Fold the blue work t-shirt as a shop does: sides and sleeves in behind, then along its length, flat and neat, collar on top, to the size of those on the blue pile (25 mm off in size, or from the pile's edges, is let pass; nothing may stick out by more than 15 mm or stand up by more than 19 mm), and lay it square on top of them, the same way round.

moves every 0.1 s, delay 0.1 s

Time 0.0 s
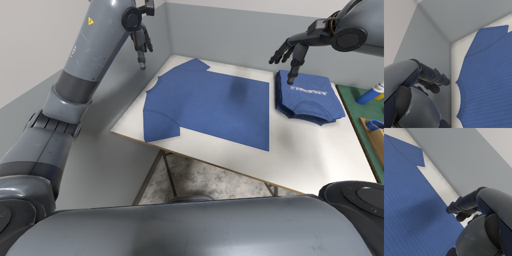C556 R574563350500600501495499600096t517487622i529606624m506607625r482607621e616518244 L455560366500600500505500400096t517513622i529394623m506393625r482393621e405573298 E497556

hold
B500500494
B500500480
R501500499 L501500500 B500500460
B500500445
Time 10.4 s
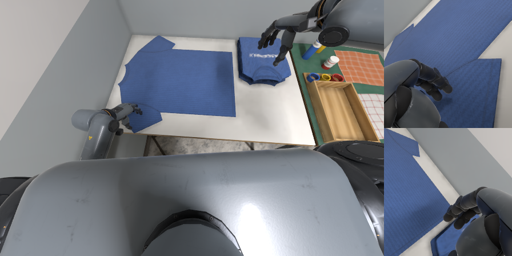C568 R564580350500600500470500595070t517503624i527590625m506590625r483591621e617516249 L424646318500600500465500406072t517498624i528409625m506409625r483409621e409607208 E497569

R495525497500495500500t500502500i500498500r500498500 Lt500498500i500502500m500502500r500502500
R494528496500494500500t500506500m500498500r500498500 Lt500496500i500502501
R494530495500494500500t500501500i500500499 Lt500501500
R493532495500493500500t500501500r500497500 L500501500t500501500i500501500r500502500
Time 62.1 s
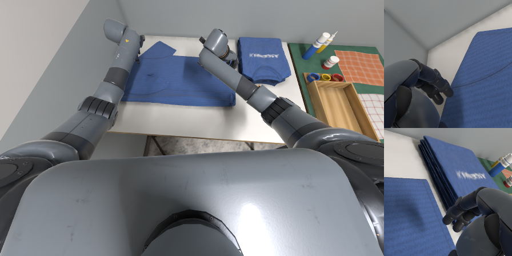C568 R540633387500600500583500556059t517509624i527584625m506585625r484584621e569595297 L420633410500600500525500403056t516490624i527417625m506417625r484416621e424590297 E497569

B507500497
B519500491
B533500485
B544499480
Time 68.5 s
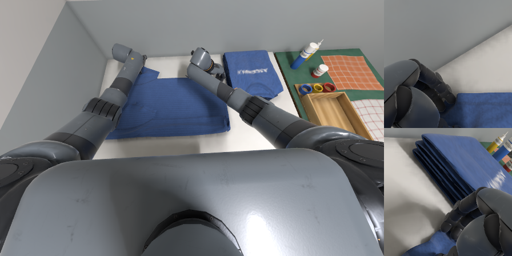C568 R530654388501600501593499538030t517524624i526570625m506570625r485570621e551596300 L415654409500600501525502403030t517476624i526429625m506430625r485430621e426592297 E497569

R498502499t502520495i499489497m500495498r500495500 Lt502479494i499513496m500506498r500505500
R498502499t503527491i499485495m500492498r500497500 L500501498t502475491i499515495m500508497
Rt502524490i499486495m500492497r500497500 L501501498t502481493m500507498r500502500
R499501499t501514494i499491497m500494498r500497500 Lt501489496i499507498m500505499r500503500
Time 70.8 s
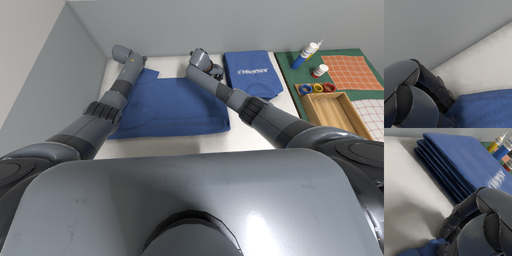C568 R529654388501600501593498538007t517537623i525560624m506561624r487556621e551596300 L415654408500600501525501403008t517465623i525441624m506438624r487444621e425594295 E497569

Rt501508498i500496499m500498500r500499500 Lt501490497i500504499m500502499r500501500
Rt502515495i499492497m500496498 L500503500500500500500t502483494i499509497m500505498r500503500
Rt502516494i499491497m500495498 Lt502483494i499509496
Rt503522489i499487495m500493497r500499500 L500503500t503476489i499514494m500507497
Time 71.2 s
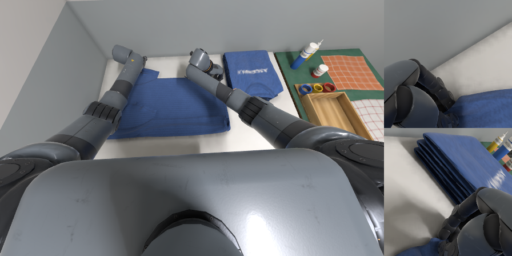C568 R529654388501600501593498538000t518542621i524556624m506559624r487556621e550596300 L415655408500600502525502403001t517459622i524443624m506441624r487444621e426594295 E497569

Rt503524487i499486494m500491497r500499500 Lt504472485i499517492m500508496
Rt503523487i499486493m500491496 Lt504472485
Rr500499500 Lt505472485i499518492
Rt504523488i499485493r500499500
Lm500508497r500501500
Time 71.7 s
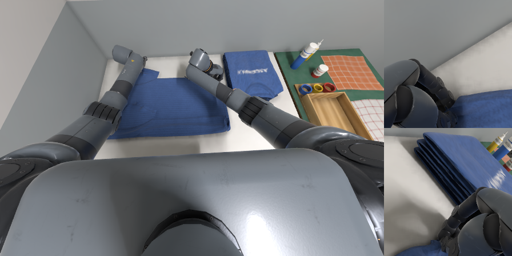C568 R529654388502600501593498538000t518548620i524555623m506559624r487554621e550596300 L415655408500600502525502403000t516457621i524443624m506442623r487446621e425594295 E497569

Rm500490496r500499500 Lt505472485
Rt504523487i499484493r500499500
Li498519492
Ri499483492r500499500
Rm500489496 Lm500508496
Lt505471485r500501500
R500500500 L500499498
R500497498 L500491494
R500493496r500499500 L500483491i498520491m500509496
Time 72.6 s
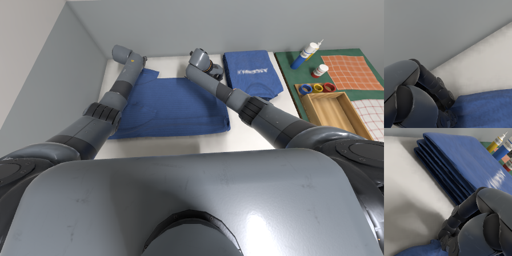C568 R529654387502600500593498538000t518548620i524555624m506559624r487553621e550596300 L415654407500600502525502403000t516457622i524442624m506443623r487447621e425594294 E497569

R501490494t504523487e510501499 L501479490
R501488494 L502480490
R500489495 L502480490
R500493497 L501485493
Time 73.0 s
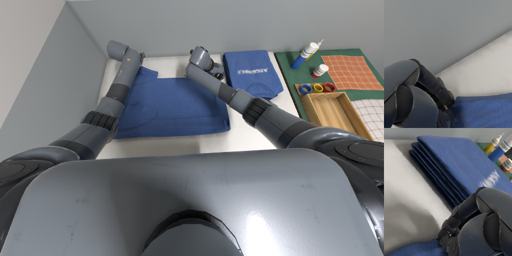C568 R529649385501600501593498538000t518548620i524555624m506558624r487552621e554597299 L416645403499600502525502403000t516457622i524442624m506443624r487447621e422598289 E497569

R500497499 L500493497
hold
hold
hold
hold
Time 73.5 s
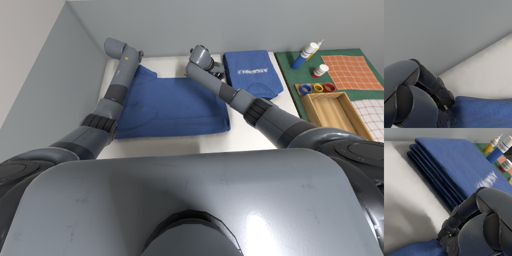C568 R529648385501600500593498538000t518548620i524555624m506558624r487552621e555597298 L416643401499600502525502403000t516457622i524442624m506443624r487447621e421599287 E497569

R500499498500497500500 L501497497500501500500
R500498497500493500500 L501494494
R500498496500491500500 L500492492500501500500
R500497496500491500500 L500491492
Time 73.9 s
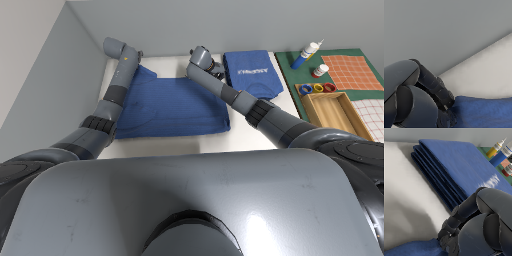C568 R529648384501600501590498544000t518548620i524555624m506558624r487552621e557598297 L416641400499600502524502403000t516457622i524442624m506443624r487447621e420600286 E497569

R500497496500490501500 L500491491499501500500
R500498496500489501500 L500490491
R500498495499489500500 L501490490500501500500
R501497495499488500500 L501491489500502500500
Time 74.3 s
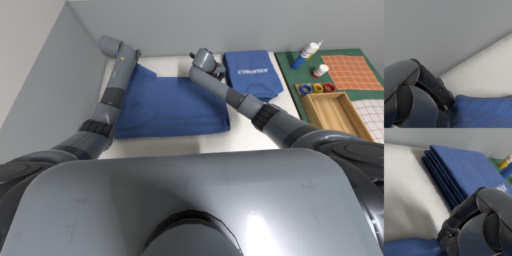C568 R529647382501600501582499557000t518548620i524555624m506558624r487552621e562599295 L416637396499600501523501403000t516457622i524442624m506443624r487447621e418602283 E497569

R500497495500487501500 L500490488
R500498494500487501500 L500490487499502499500
R500497494499486500500 L501490487499502499500
R500497494499485500500e519498494 L501490486499502500500
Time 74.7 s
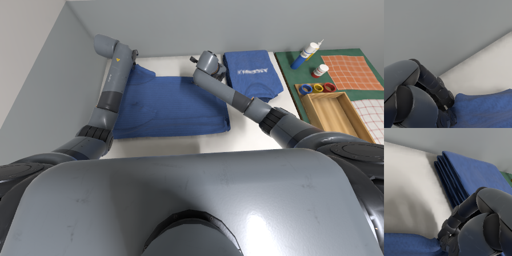C568 R529645380500600500569500572000t518548620i524555624m506558624r487552621e569600292 L416633391500600501520501402000t516457622i524442624m506443624r487447621e416604280 E497569

R501498495500485501500e520497494 L501490485499502500500
R501498494500485501500 L501490484500502500500
R500498493500484500500 L501491482500503500500
R500497493500483500500 L500491481499504500500
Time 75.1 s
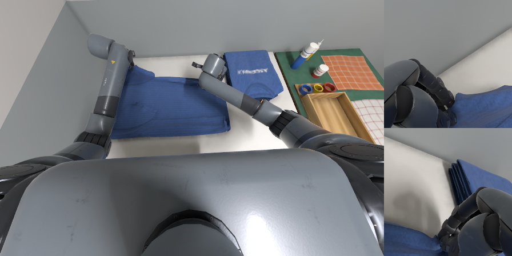C568 R529644378500600500551500586000t518548620i524556624m506558624r487552621e577599288 L417629384500600501517501401000t516457622i524442624m506443624r487447621e414606275 E497569

R501498493500483500500 L500491481499504500500
R501498493500483500500 L501492481500504500500e491503486
R500498493499483500500 L502493480500504500500
R500498493499483501500 L501493480499504500500
